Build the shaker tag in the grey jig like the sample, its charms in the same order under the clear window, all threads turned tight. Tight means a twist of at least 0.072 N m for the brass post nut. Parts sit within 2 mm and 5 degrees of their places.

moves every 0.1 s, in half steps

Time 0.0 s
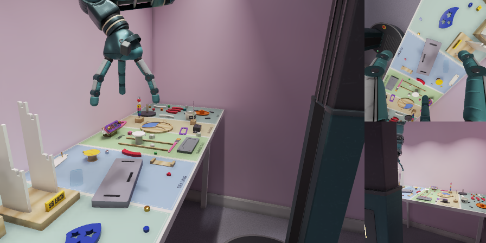C517 R464531409500600500403500522148t500416653i573542653m427542653e505454435

hold
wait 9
R500502500t500506500i495497500m505497500
Rt500512500i490494500m510494500
Rt500511500i490494500m510494500
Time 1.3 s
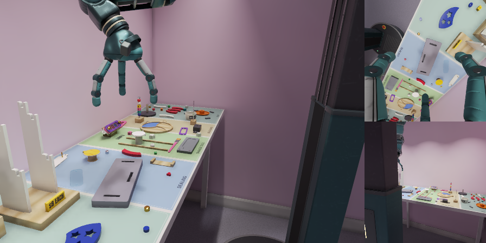C517 R464532409500600500403500522134t500425653i565538653m435538653e506454435

Rt500509500i491495500m509495500
Rt500506500i491495500m509495500
Rt500505500i491495500m509495500
Rt500505500i497498500m503498500
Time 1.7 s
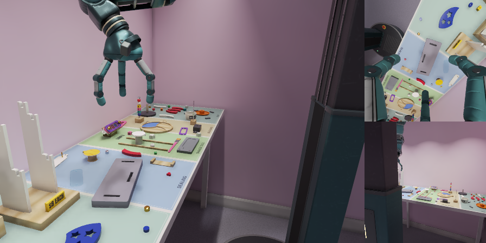C517 R464532409500600500403500522114t500433653i556532653m444532653e506454435

R498502500t500507500i497498500m503498500
R494506500498496504500t500502500i492495500m508495500
R490514497495490508500t500497500i500500499m500500499
R482518495493484512500t500501500i501500500m499500500
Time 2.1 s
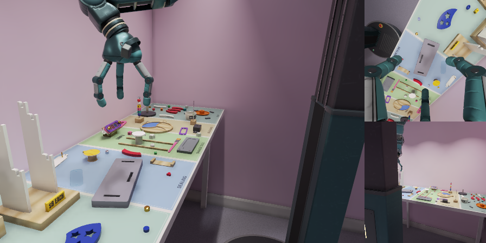C517 R462534408497600498402497517105t500435653i551529653m449529653e506455435

R478528493491478513500
R475532490489472517500
R473536488487466521500
R469538488486460523500t500501500e512538503
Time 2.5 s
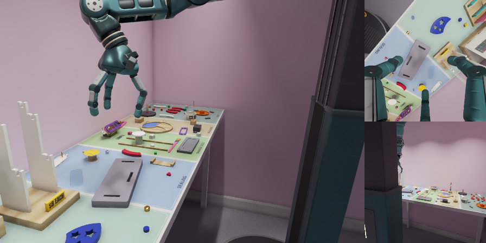C517 R456541406485598487401484496106t500438653i553531653m447531653e507463436

R471542490488454525500e516554505
R475542490488450527500e518564505
R481542489488444527500e522564507
R488544493492438528500
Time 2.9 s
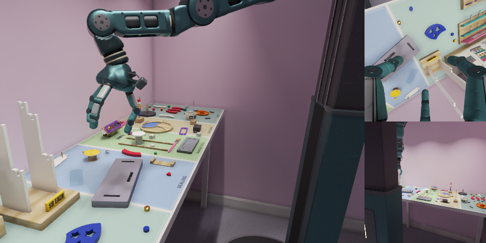C517 R451550403474592471415464461106t500439653i553531653m447531653e511475437

R496544498496436526500
R504542502498432524500
R512542507502430524500
R521542515507428522500
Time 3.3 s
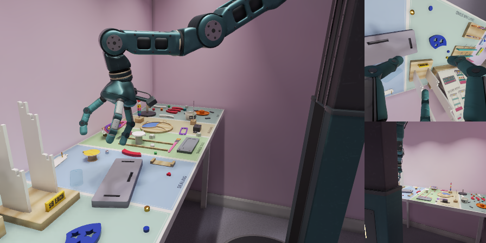C517 R453559404476588458452452426106t500439653i553531653m447531653e517489439

R529540522511428519500
R534538532515428515500
R538536538517430513500
R541534545521434511500
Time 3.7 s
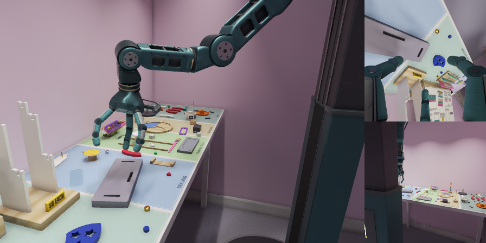C517 R460567411489591459502459409106t500439653i553531653m447531653e527502443

R541530551523438510500
R541526553526442508500
R537520554526448506500
R535514554526454504500
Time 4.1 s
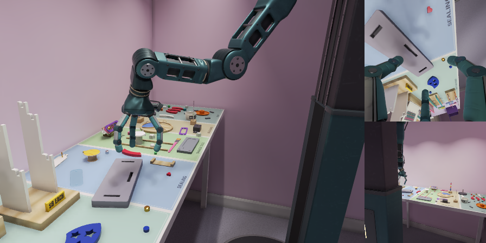C517 R469572423499597475541477412106t500439653i553531653m447531653e537512446

R529510552526460502500
R525508546524466500500
R522504539520470499500
R518502533516478499500
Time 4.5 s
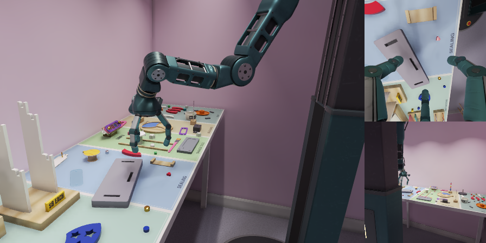C517 R475573433503600491562491422106t500439653i553531653m447531653e544517449

R512500525512484501500
R507500514508490501500
R504500506
hold
hold
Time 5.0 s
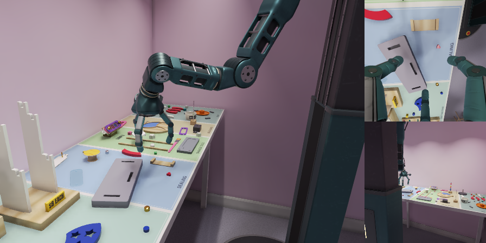C517 R476573436503600496566495425106t500439653i553531653m447531653e547519450

hold
B504500500
B512500501
B524500503
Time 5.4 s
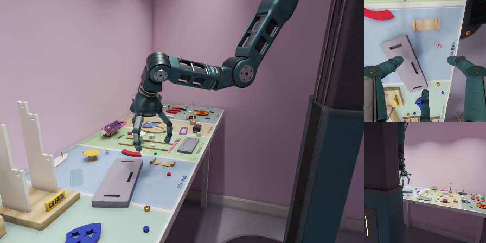C517 R474573436503600496566495425106t500439653i553531653m447531653e545519451

B535500504
B545500505
B553500506
B559500507
